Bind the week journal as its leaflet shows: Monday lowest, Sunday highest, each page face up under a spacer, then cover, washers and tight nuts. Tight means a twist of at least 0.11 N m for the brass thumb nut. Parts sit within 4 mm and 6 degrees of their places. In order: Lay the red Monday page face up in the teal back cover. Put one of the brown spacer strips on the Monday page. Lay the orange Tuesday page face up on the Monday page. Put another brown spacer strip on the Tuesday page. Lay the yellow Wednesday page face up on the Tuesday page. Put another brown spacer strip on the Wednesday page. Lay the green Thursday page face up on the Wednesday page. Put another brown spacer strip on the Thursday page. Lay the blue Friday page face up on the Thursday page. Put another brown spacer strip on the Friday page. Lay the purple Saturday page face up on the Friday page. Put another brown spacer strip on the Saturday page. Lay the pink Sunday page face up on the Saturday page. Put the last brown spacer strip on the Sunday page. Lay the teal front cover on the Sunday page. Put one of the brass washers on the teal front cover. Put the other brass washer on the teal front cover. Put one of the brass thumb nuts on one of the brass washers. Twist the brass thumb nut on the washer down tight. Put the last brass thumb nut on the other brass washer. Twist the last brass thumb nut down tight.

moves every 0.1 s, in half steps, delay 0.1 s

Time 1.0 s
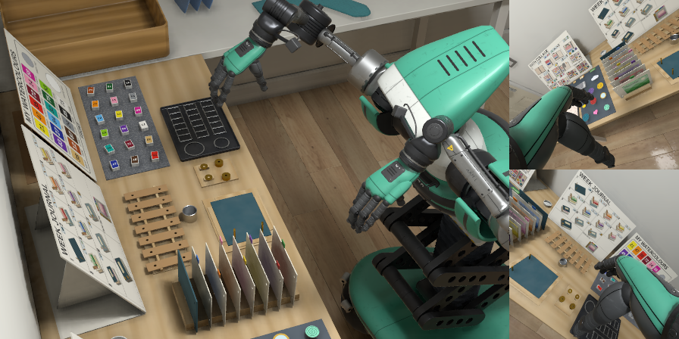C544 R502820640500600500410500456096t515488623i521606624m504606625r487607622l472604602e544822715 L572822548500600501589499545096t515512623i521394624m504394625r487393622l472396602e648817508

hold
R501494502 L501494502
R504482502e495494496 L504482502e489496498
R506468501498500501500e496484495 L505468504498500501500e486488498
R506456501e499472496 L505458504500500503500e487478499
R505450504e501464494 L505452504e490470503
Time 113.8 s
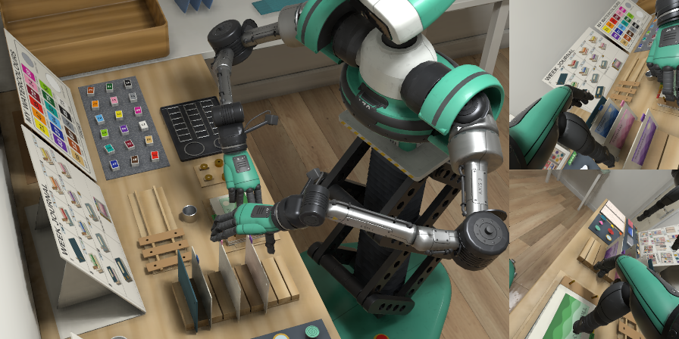C544 R506867595499600495533495406096t517489623i523605625m506597626r490540566l478539560e493830703 L505840544480598508593522471096t515512623i521394624m504394625r487393622l472396602e618816522

R499498498t499503501i501498501m500498499
R492496496496506495500t499509501i500492501m500489500
R483492490494514492500t500514502i500488501m500488500
R472488486491522487500t500512500i500489500m500488500
R467486482490528483500t500510500i500491500m500488500e501496509
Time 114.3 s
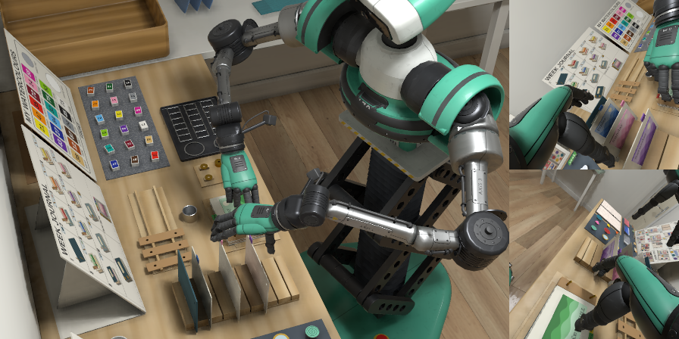C544 R504866594502600492528492404084t515497625i523596626m506595625r490540566l478539560e494830703 L505840544480598508593522471096t515512623i521394624m504394625r487393622l472396602e618816522

R463486480489530481500t500509500i500490500m500488500e500496507
R462484478488530479500t500512500i500490500m500488500
R462486481488532479500t500510500i500490500m500488500
R462484481487532482500t500509500i500489500m500488500
R462484481487532482500t500509500i500488500m500488500
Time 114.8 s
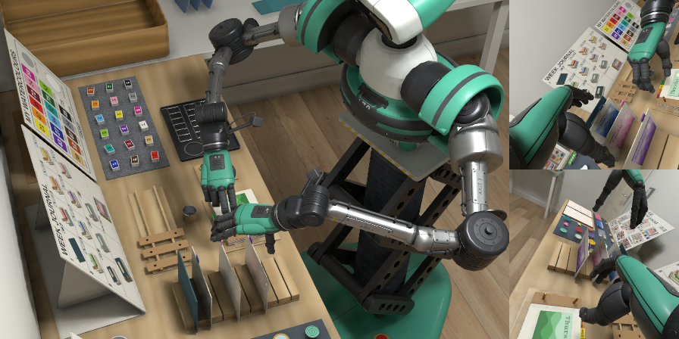C544 R495862588516596479499479402050t515513625i524581626m506577625r490540566l478539560e494830704 L505840544480598509593522471096t515512623i521394624m504394625r487393622l472396602e618816522

R465486479488530479500t500509500i500487500m500488500
R462486478488530479500t500511500i500486500m500494500
R463484480489532481500t500511500i500493500m500494500
R463484480487532482500t500503499i500497499m500498499
R465486479487532482500t500505498i500496498m500495498r500500499l501501499
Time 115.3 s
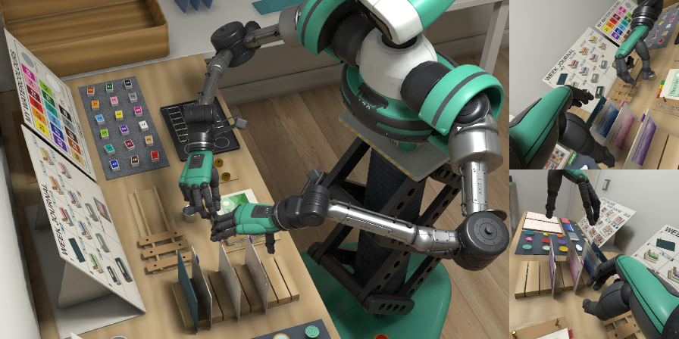C544 R485858582525589462466472410020t515527625i524562626m506563626r490540566l478539560e495832704 L505840544480598508593522471096t515512623i521394624m504394625r487393622l472396602e618816522

R465486479488532479500t500503500i500498500m500499500r500500501l501500500
R464486481488532479500t500502500i500499500r499500500
R466486480487530482500t500505499i500499500m500499500r500500498l500500498
R468488479487530482500t500501500i500499500m500501500r500501500l499500500
R472494481485528479500t500502500i500499500m500499500r501500500l500501500
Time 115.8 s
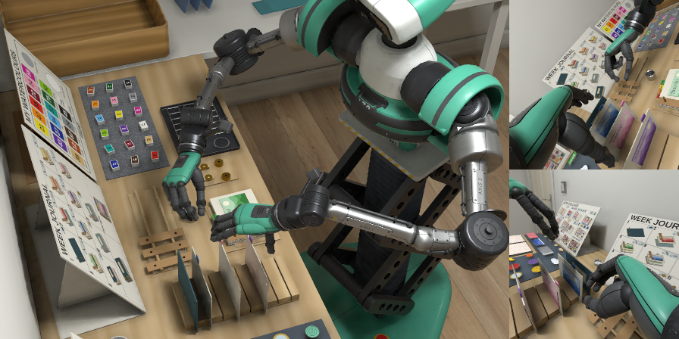C544 R475853575527579445437471428012t515532624i524560625m506560625r490540566l479539559e497837701 L505840544480598508593522471096t515512623i521394624m504394625r487393622l472396602e618816522

R479502485482526476500t500504499i499497499m500497499r500500499l500500499
R489514488480520475500t500506499r500500497l501500497
R496520488477516475500t500499500i500501500m500501500r500500501l500500501
R502524489476514473500t500497501m500503501r500500502l500500502
R505526489476514473500l500500502
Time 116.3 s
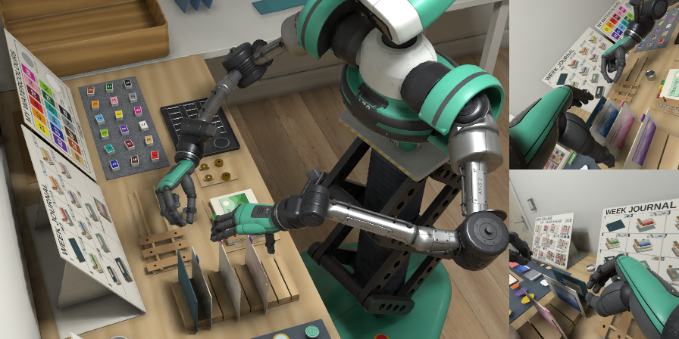C544 R470854570530561427418477447004t515538623i523557624m506557624r490540564l479539557e503845698 L505840544480598508593522471096t515512623i521394624m504394625r487393622l472396602e618816522

R506526491476514473500
R506526491476514473500
R506526491476512473500
R506526491478512476500
R504518492482510481500
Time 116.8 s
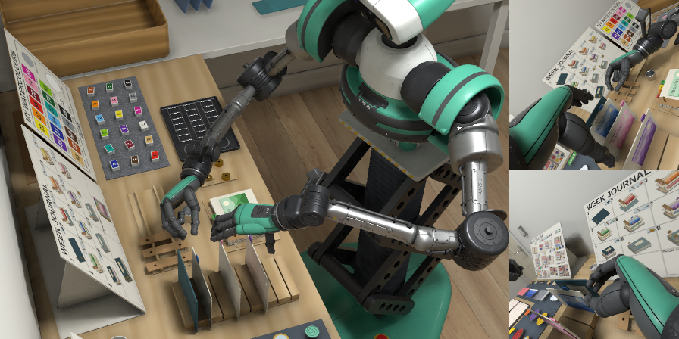C544 R472860567533534412408489462010t515534624i523559625m506560625r490540566l479539559e513855696 L505840544480598508593522471096t515512623i521394624m504394625r487393622l472396602e618816522

R501512494486506488500
R500506497493504493500
hold
hold
R506502488
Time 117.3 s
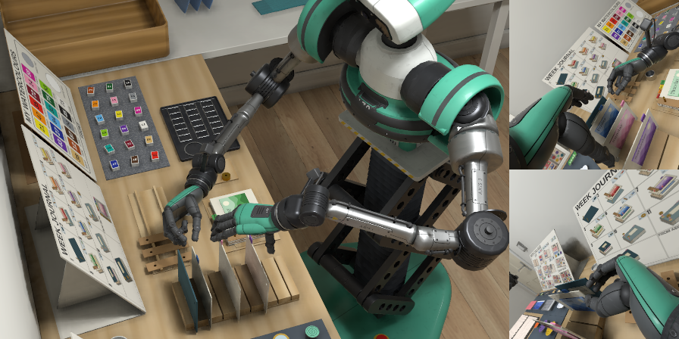C544 R472863566530521407405495468010t515534624i523559625m506560625r490540566l479539559e518858694 L505840544480598508593522471096t515512623i521394624m504394625r487393622l472396602e618816522

R511506475
R512506469
R510506473
R510504476
R508504480
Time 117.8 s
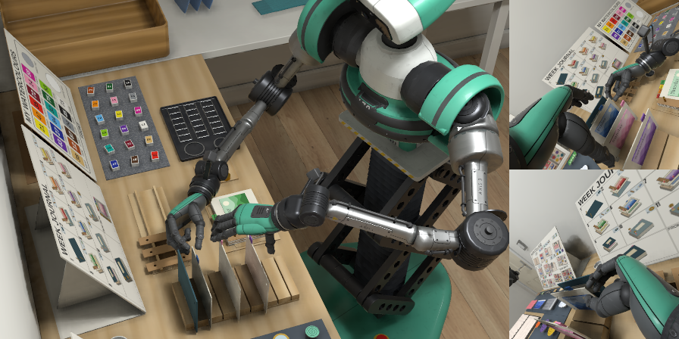C544 R474864560530521407405495468010t515534624i523559625m506560625r490540566l479539559e520860688 L505840544480598508593522471096t515512623i521394624m504394625r487393622l472396602e618816522

R505502489
hold
hold
hold
hold
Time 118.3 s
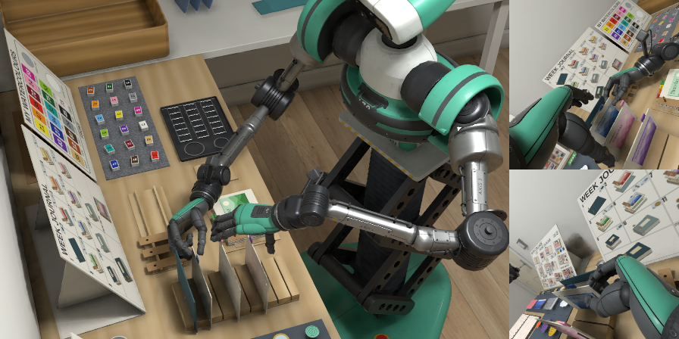C544 R475865557530521407405495468010t515534624i523559625m506560625r490540566l479539559e522861685 L505840544480598508593522471096t515512623i521394624m504394625r487393622l472396602e618816522

Rt500502500i500499500m500498500
R497500500t500504500i500496500m500495500
hold
R497498500t500504500i500496500m500495500
R497498500t500504500i500496500m500495500
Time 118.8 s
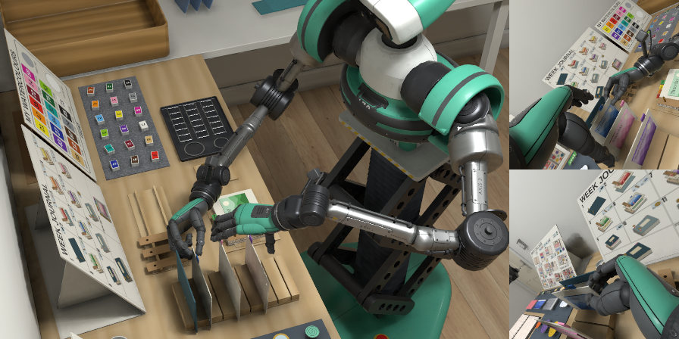C544 R475865557530521407405495468004t515537624i523557625m506556625r490540566l479539559e521861685 L505840544480598508593522471096t515512623i521394624m504394625r487393622l472396602e618816522

R497496502i500496500m500500499
R495480511i500496500m500501499
R493458525503500500500t500506498i499498499m500496498r500500499
R486442545507500503500t501514495i498495497m499492497r500500497l500500497
R477438564511500505500t502519492i498492496m499490496l501500497e475478555
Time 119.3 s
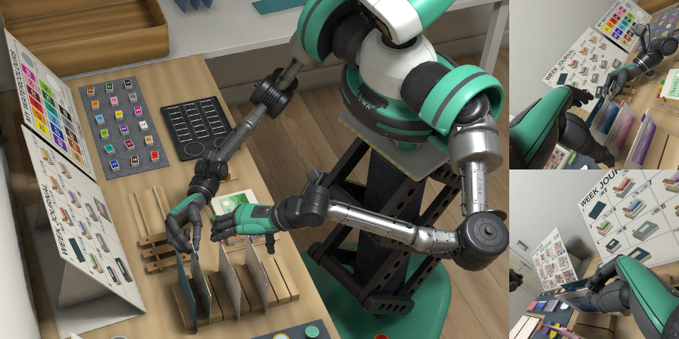C544 R473860560530522407405495468000t515539624i524553626m506554625r490540566l479539559e521861687 L505840543480598509593522471096t515512623i521394624m504394625r487393622l472396602e618816522

R473444579512498503500r500500497e466466572
R472454587510498503500i498491496m500491496r500500497l501501498e469458579
R468468592507500503500l501500498e476450589
R469482597r500500497l500500498e479438594
R473492599504500492500r500500497l500500498e485430595
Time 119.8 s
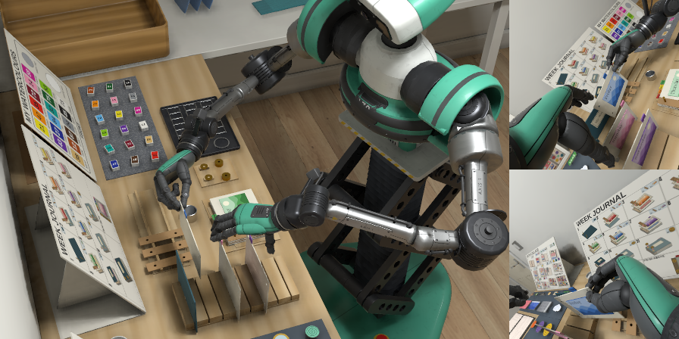C544 R466848581529532410405495468000t515541624i523553625m507552625r490540561l479540555e515852705 L505839544479597509593522471096t515512623i521394624m504394625r487393622l472396602e618816522

R481494593505500484500
R499498570511502470500i499492497r500501497l500501498
R517504547514506458500
R526508536514506451500
R526510533515506449500r499501499l500501499
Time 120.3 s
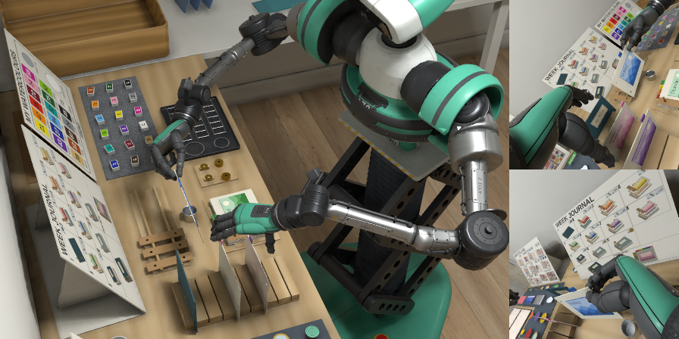C544 R465847601534532412406517470000t516541624i523553625m507552625r491541557l479540552e514837725 L505840544480598509593522471096t515512623i521394624m504394625r487393622l472396602e618816522

R526510533515506449500
R526512533515506449500
R528518529515506449500r500502499
R529526523515506449500
R530536521515506449500
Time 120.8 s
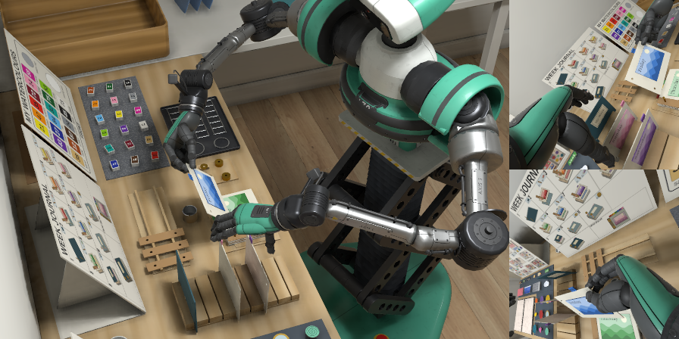C544 R472850610542527413423561482000t516541624i524553625m507552625r490542556l478541551e514830730 L505840544480598509593522471096t515512623i521394624m504394625r487393622l472396602e618816522

R530540518515506449500e494492502
R531542515514506451500e494496499
R531542515515504452500
R528542514513504453500
R524544512513504456500
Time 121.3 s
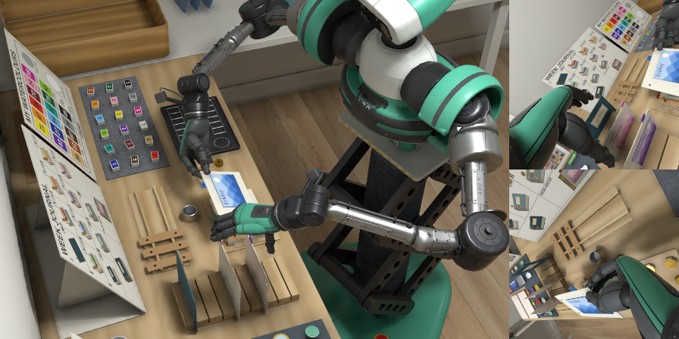C544 R481861615547518414458591496000t516541624i524553625m507552625r490543556l478541551e513829731 L505839544480598508593522471096t515512623i521394624m504394625r487393622l472396602e617816522

R519542509513504463500
R515538504511504470500m498490495
R511536502508502474500
R508530501506502478500
R504516502503502488500
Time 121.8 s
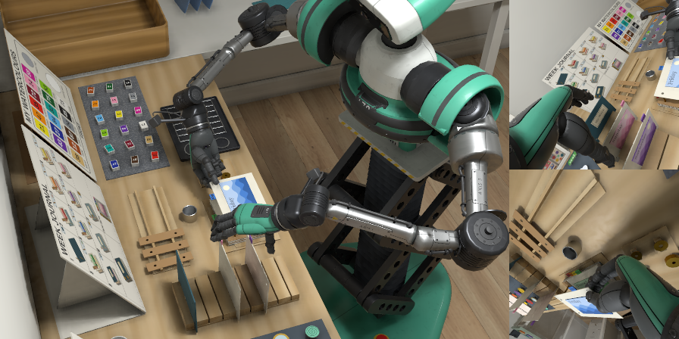C544 R485871617549512413487599506000t516541624i524553625m507552625r490543556l478541551e513834727 L505840544480598508593522471096t515512623i521394624m504394625r487393622l472396602e618816522

hold
hold
hold
R500502500498500504500
R498506501495502506500
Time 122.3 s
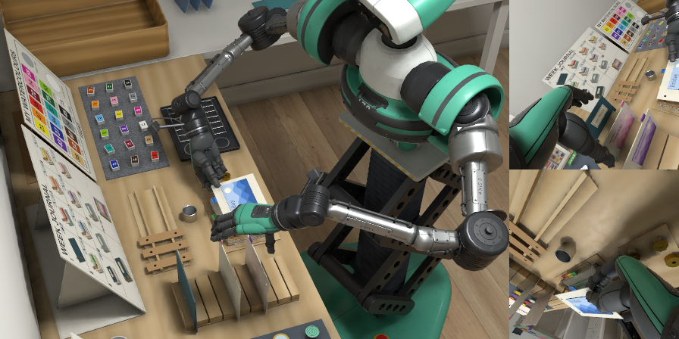C544 R486874617549510413495600508000t515541624i524553625m506552625r490543556l478541551e513835726 L505840544480598508593522471096t515512623i521394624m504394625r487393622l472396602e618816522

R498508501493504507500
R498510501493502507500
R500512500495502504500
R500510500
R500506500
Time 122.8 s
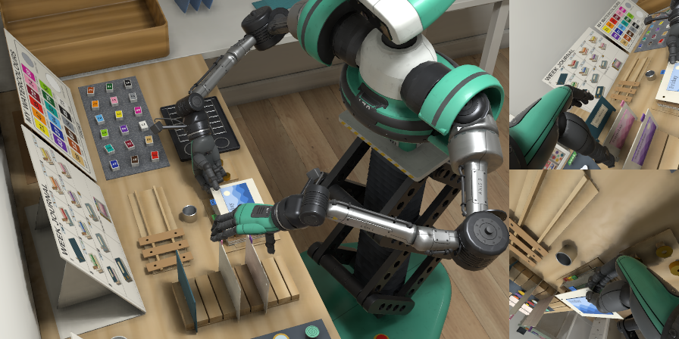C544 R485876617547508412490599503000t515541624i524553625m506552625r490543556l478541551e515836728 L505840544480598508593522471096t515512623i521394624m504394625r487393622l472396602e618816522

hold
R500500500
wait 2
R500498500504500502500
R500498500507500503500
R502498499507500503500
